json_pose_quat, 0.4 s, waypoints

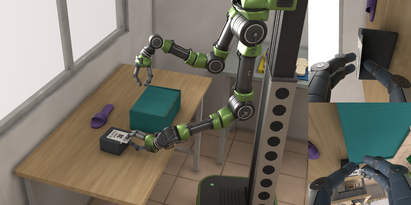R 570 -72 214, -5 52 -85, -98 13 14, 12, tips 0 -14 146, 12 14 147, -12 15 147. L 589 251 75, 95 -31 -7, -6 2 -100, 14, tips 0 16 145, 12 -15 147, -12 -15 147. Base. Camera 268 1844 1255, 11 -85 -51, -99 -12 0
{"right": {"position": [0.570, -0.072, 0.214], "rotation": [0.153, -0.619, 0.737, 0.223], "gripper": 0.012, "thumb": [0.000, -0.014, 0.146], "index": [0.012, 0.014, 0.147], "middle": [-0.012, 0.015, 0.147]}, "left": {"position": [0.589, 0.251, 0.075], "rotation": [0.401, -0.430, 0.590, -0.553], "gripper": 0.014, "thumb": [0.000, 0.016, 0.145], "index": [0.012, -0.015, 0.147], "middle": [-0.012, -0.015, 0.147]}, "base": [0.000, 0.000, 0.000]}

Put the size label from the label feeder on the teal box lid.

{"right": {"position": [0.570, -0.071, 0.214], "rotation": [0.154, -0.619, 0.737, 0.225], "gripper": 0.000, "thumb": [0.000, -0.006, 0.142], "index": [0.012, 0.008, 0.144], "middle": [-0.012, 0.008, 0.144]}, "left": {"position": [0.588, 0.251, 0.074], "rotation": [0.397, -0.429, 0.595, -0.552], "gripper": 0.000, "thumb": [0.000, 0.008, 0.145], "index": [0.012, -0.005, 0.147], "middle": [-0.012, -0.007, 0.147]}, "base": [0.000, -0.001, 0.000]}
